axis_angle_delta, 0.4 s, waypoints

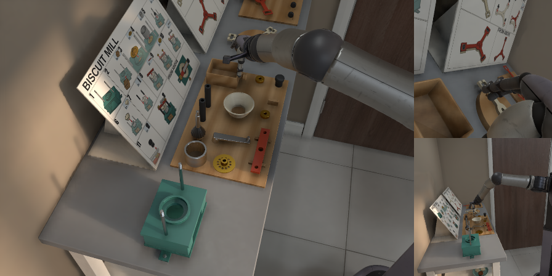R 117 -758 90, 5 -26 -97, -43 -88 21, 81, tips 13 -11 103, 20 89 104, 5 90 105, -8 34 56. Base. Camera 668 -31 893, -32 -52 -79, -85 53 -1

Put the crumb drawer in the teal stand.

position: 1.0 -0.8 -1.0; rotation: 0.23 -0.49 -0.84 25.2; thumb: 0.0 0.0 0.0; index: 0.0 0.0 0.0; middle: 0.0 0.0 0.0; ring: 0.0 0.0 0.0
base: 0.0 0.0 0.0
